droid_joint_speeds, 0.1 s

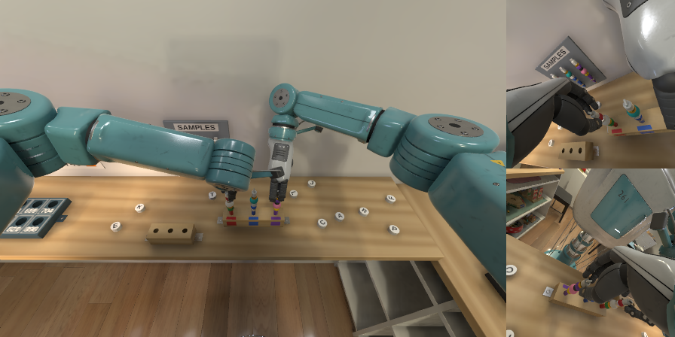R joints 90 10 -91 58 121 -102 -114, 456 -66 143, -1 0 -100, -96 26 1, 18, tips 15 30 125, 24 63 126, 6 64 125. L joints 98 18 -103 114 56 -98 122, 452 64 143, 0 0 -100, -91 -42 0, 17, tips 15 -31 124, 24 -63 126, 6 -63 125. Torso joints 349. Base. Head 0 45. Camera 136 0 547, 71 0 -71, 0 -100 0

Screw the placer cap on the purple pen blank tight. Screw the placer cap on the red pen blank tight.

[0.01, 0.04, 0.02, 0.11, -0.02, 0.11, 0.11, 0.92, 0.000, 0.030, 0.000, 0.000, -0.040, 0.000, 0.000, -0.030, 0.000, 0.02, 0.10, -0.03, 0.10, -0.07, 0.10, -0.13, 0.89, 0.000, -0.030, 0.000, 0.000, 0.040, 0.000, 0.000, 0.030, 0.000, 0.000, 0.000, 0.000, 0.00, 0.00, 0.00]
